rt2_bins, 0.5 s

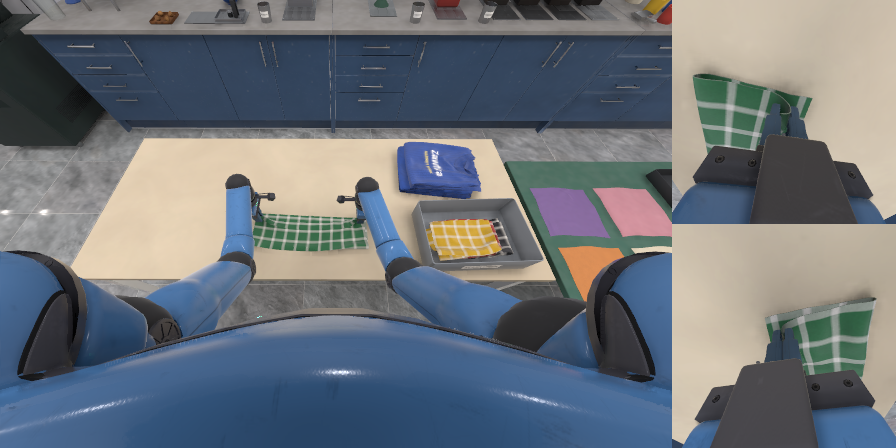R 556 -103 32, 1 0 -100, -100 0 -1, 5. L 566 330 33, 0 0 -100, 100 0 0, 13. Base. Head 0 62. Camera 95 0 863, 47 0 -88, 0 -100 0

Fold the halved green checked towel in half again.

0 121 128 157 128 117 128 255 117 128 156 128 117 128 237 128 128 128 128 128
